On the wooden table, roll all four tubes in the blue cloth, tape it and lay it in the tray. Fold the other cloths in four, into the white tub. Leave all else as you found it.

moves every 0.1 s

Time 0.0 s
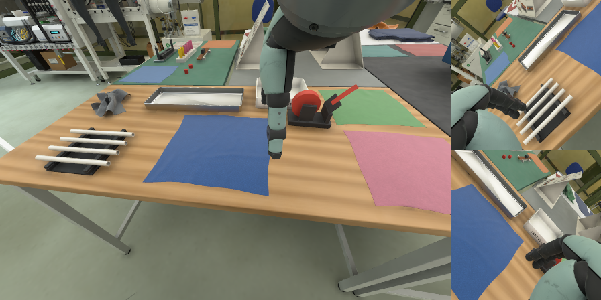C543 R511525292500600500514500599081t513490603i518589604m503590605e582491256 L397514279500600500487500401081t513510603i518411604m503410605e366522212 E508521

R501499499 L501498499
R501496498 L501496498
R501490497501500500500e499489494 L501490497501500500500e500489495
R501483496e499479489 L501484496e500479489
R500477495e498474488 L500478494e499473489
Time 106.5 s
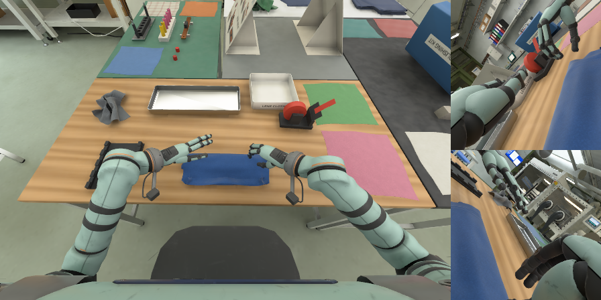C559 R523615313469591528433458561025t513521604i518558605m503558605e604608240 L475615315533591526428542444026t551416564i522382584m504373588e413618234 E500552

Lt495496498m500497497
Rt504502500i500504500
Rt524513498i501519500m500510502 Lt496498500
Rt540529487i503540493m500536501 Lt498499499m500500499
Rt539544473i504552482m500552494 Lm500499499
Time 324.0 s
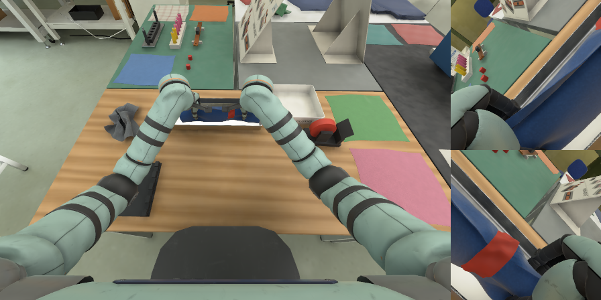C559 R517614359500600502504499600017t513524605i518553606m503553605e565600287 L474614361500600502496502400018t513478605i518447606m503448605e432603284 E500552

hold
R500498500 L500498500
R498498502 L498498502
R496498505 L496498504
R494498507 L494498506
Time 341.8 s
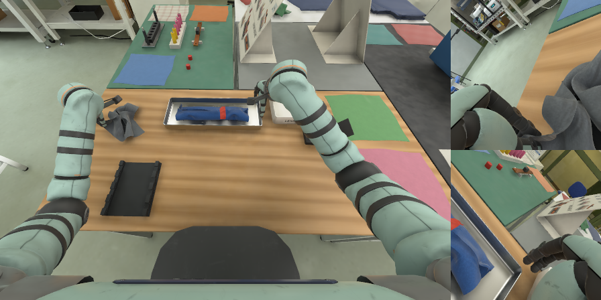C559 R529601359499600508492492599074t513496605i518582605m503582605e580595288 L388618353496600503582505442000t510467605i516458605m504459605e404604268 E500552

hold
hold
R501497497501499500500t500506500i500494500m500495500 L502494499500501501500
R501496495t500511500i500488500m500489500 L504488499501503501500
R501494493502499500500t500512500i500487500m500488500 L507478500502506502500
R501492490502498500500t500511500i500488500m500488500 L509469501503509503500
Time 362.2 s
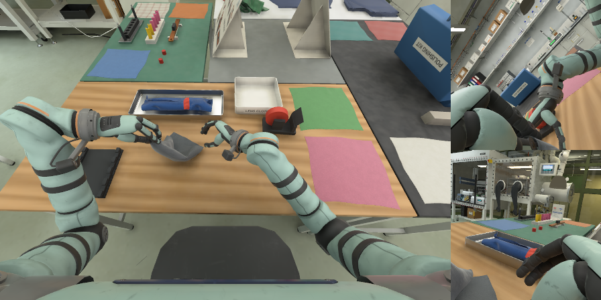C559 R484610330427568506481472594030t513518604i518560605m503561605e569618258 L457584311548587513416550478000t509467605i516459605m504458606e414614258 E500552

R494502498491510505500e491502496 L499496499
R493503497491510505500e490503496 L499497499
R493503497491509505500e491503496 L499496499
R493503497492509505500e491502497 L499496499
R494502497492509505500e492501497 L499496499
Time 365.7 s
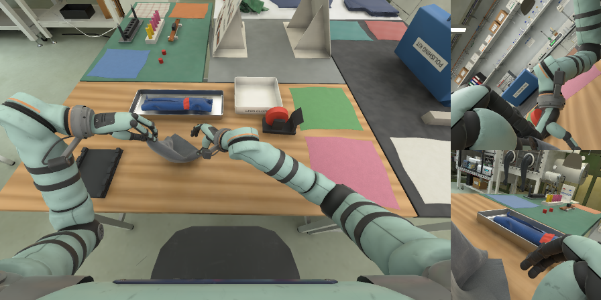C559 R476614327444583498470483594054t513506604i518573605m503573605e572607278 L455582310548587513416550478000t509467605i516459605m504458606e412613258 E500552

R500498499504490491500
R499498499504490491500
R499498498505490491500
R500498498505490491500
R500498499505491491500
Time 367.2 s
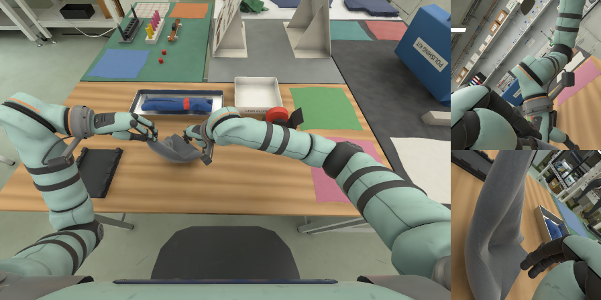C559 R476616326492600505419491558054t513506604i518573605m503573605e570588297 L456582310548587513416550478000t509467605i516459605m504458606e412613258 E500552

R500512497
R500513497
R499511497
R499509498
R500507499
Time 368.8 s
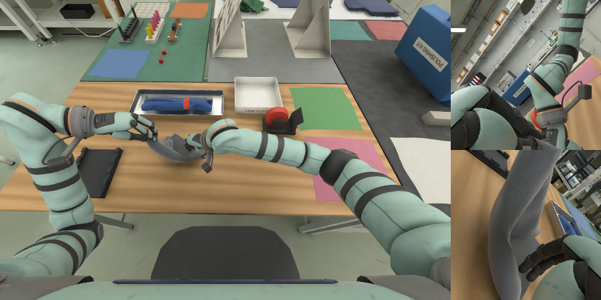C559 R475625325493600505419491557041t513513604i518566605m503566605e569592294 L456582310548587513416550478000t509467605i516459605m504458606e412613258 E500552

Rt500504500i500495500m500495500
Rt500504500i500495500m500495500
Ri500494500m500495500
Rt500504500i500495500m500495500
Ri500494500m500495500
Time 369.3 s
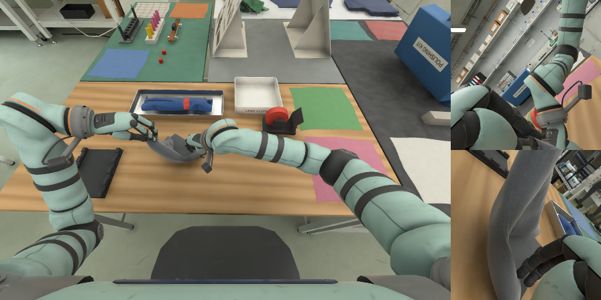C559 R475625325493600505419491557028t513518604i518558605m503558605e569592294 L456582310548587513416550478000t509467605i516459605m504458606e412613258 E500552

Rt500504500i500494500m500495500
Rt500504500i500494500m500495500
Rt500504500i500494500m500495500
Rt500504500i500494500m500495500
Rt500504500i500494500m500495500
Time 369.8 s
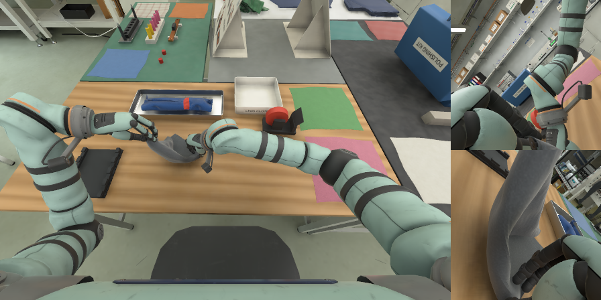C559 R475625325493600505419491557015t513523604i518550606m504551605e569592294 L456582310548587513416550478000t509467605i516459605m504458606e412613258 E500552

Rt500504500i500494500m500495500
Rt500504500i500494500m500495500
Rt500504500i500493499m500495500
Rt499505500i500493498m500495500
Rt499505500i500494498m500494500
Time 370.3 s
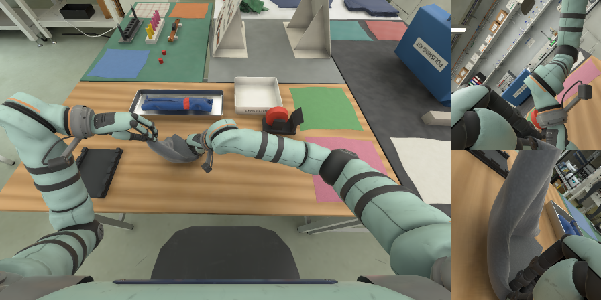C559 R475625325493600505419491557001t513529605i518540605m503544606e569592294 L456582310548587513416550478000t509467605i516459605m504458606e412613258 E500552

Rt500505500m500494500
Rt500506500m500495500
Rt500507499
Rt500508499
Rt501508499
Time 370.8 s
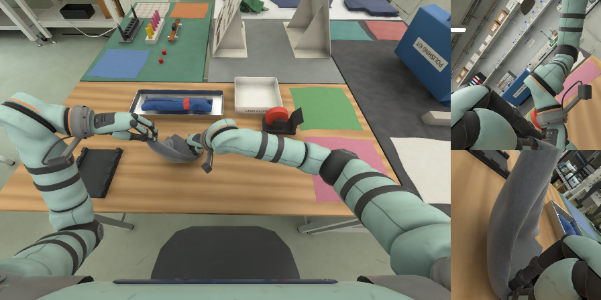C559 R475625325493600505419491557000t512532606i519542605m503539606e569592294 L456582310548587513416550478000t509467605i516459605m504458606e412613258 E500552

Rt501510497i499495498m500497498
Rt502517494i498489496m501494497
Rt503523490i497485493m501493495
Rm501493496
hold
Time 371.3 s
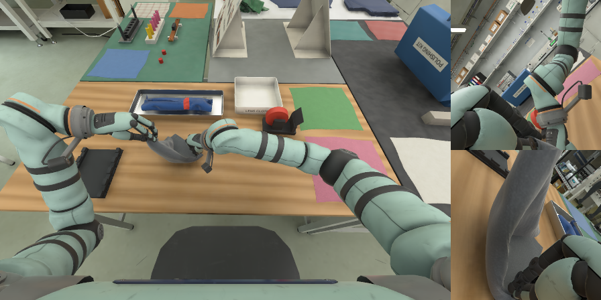C559 R475625325493600505419491557000t511538604i518538604m503538605e569592294 L456582310548587513416550478000t509467605i516459605m504458606e412613258 E500552

Rt503517492
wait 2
Rt502497501i500504501m501504500
hold
Rt502502500i499500500m501502499
Rt503508497i499494498m501498498
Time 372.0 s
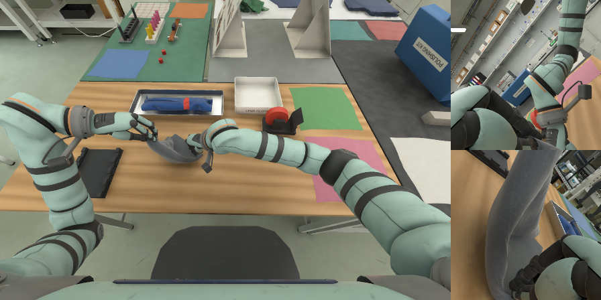C559 R475625325493600505419491557000t511538604i518542605m503542605e569592294 L456582310548587513416550478000t509467605i516459605m504458606e412613258 E500552

Rt501502499i500498499m500499499
Rt501499500i500499500
Rt501499500m500499500
Ri501501500m500500501
Rt501501499i501500500m500500501
Rt501500499m500500499
Ri500501500m500500499
hold
Rt501502499i500501500
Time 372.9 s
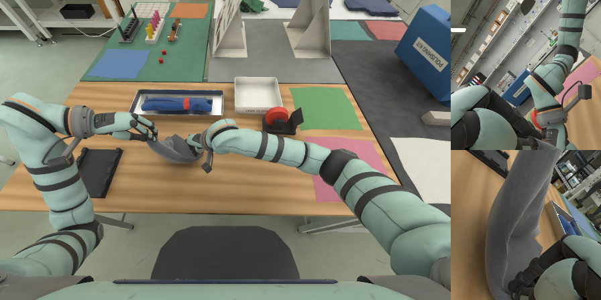C559 R475625325493600505419491557000t511536603i519540605m503542605e569592294 L456582310548587513416550478000t509467605i516459605m504458606e412613258 E500552

R501497499m500499500 L500498499
R503494498t501502499 L500497500
R507489498501500501500 L500495501
R510483498502500502500t500501500 L499494501
R513478498502500503500 L498493502
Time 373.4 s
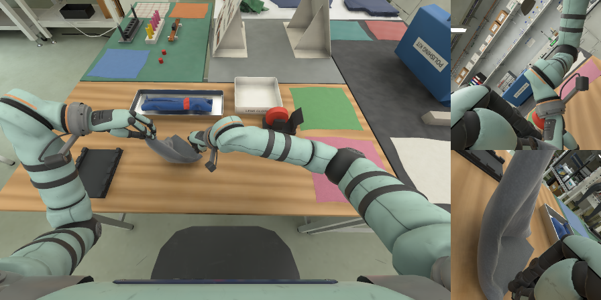C559 R478619325491599507419488557000t511536603i519540605m503541605e572591294 L455580311548587513416550478000t509467605i516459605m504458606e410612260 E500552

R516475498502500504500i501502501 L497491503e498495508
R517473497502500504500t500501499 L496490504e498494510
R517473497502500504500 L496489505
R517473498503500504500 L496489505500499500500
R516472498503499504500 L497490505
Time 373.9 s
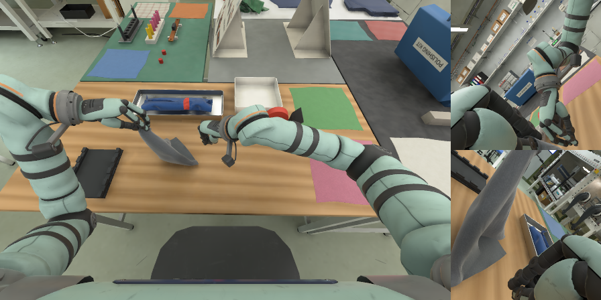C559 R487605324483598512420479556000t511537602i520542605m503541605e583586294 L452575314548587513416550478000t509467605i516459605m504458606e408608264 E500552

R515472497503499505500 L497491505500499500500
R515472498504499505500 L497491504500498500500
R515471498503498505500i500499500 L498491504500498500500
R514471498503498506500 L498491504500498500500
R514472498504498506500 L497490504500498500500
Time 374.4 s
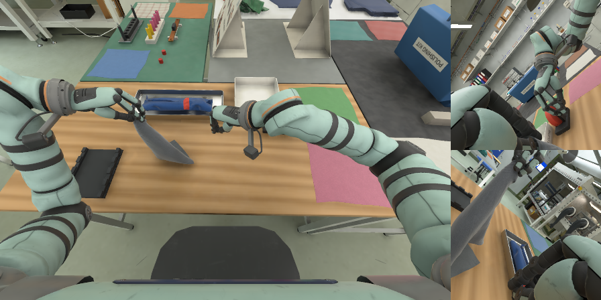C559 R494589323472594518421467552000t511536602i520541605m503541605e593580293 L450571318548587514417550475000t509467605i516459605m504458606e405605268 E500552

R514472497504498506500t500501500i499499500 L496490505500498500500
R514471497503498506500 L497490505500498500500
R514471498503498505500 L497490505501498500500e501495509
R513473498504498505500 L497491505501498500500
R512475498503498505500 L497492505
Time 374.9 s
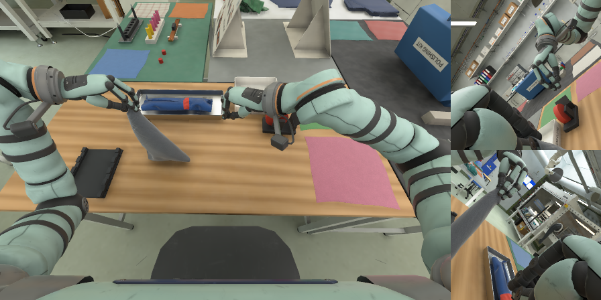C559 R502574323462590523423456546000t511536603i519541605m503541605e602574290 L448566321548586516418550472000t509467605i516459605m504458606e404602271 E500552

R511478499503499505500 L498492504500499500500
R509482498502499504500 L498493503500498500500
R506487498501499503500 L499495501
R504491499501499502500 L499496500
R502495499
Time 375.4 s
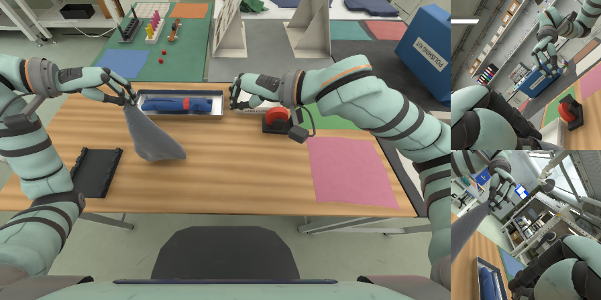C559 R505567323457587525425450544000t511536603i519541605m503541605e607570287 L447564323547586517419550471000t509467605i516459605m504458606e402600273 E500552

R501497499
hold
hold
hold
hold
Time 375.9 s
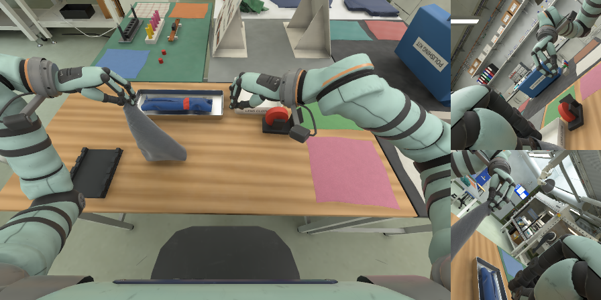C559 R505567322457587525425450544000t511536603i519541605m503541605e607570287 L447564323547586517419550471000t509467605i516459605m504458606e402600273 E500552

hold
hold
R501500500t499500500i500501500m501500500 L503497500
R503501501500500499500t499492501i500508502m500507501 L507495500
R507503503t499483501i501516502m500513500 L514492500
R509505505499500498500t500481500i501519501m500515500 L520490501e510496513
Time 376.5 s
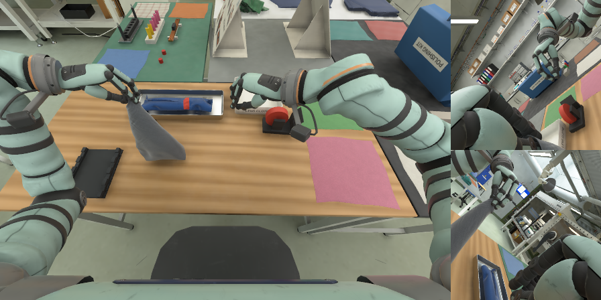C559 R507568324458587525425451544004t510530604i519545606m503547606e609570286 L450563323547586517419550471000t509467605i516459605m504458606e404599275 E500552

R511507506t501486500i500516500m501512499 L524487501e514495517
R513508507499500498500t501493500i499511499m500509500 L527486501e514493518
R513509508499500497500i499505498m500505500 L528486502500500500500e514492518
R512510508499500497500t501500501 L527487502e516492517
R511514509498500497500 L523492501e516497512
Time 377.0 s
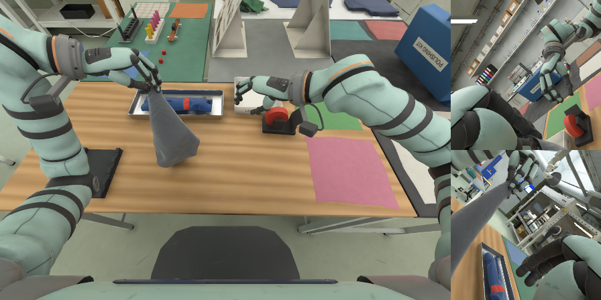C559 R513574328462590522422456545032t511516604i518561606m503560605e612569283 L465556325547587517418550471000t509467605i516459605m504458606e411595285 E500552

R510519511497500496500 L518499500e515502506
R506523512497501495500t501501500 L508508500
R501524511497501494500t501501500i499499500 L498516499
R498521509498500495500 L488519498
R497516507499500496500 L481520498
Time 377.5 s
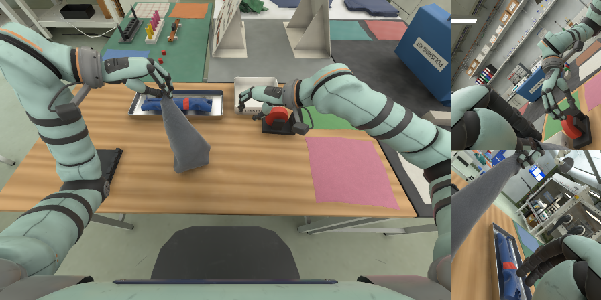C559 R516586334469594517419465547030t512518604i518561605m503561605e611572283 L467562325547587517419550471000t509467605i516459605m504458606e414600282 E500552

R497511504499500497500 L478518497e496513482
R498508503499500497500 L475516496e494510483
R498506503499500498500 L474515496e491508483
R498506502499500498500 L474515497
R497505502499500498500 L474515497
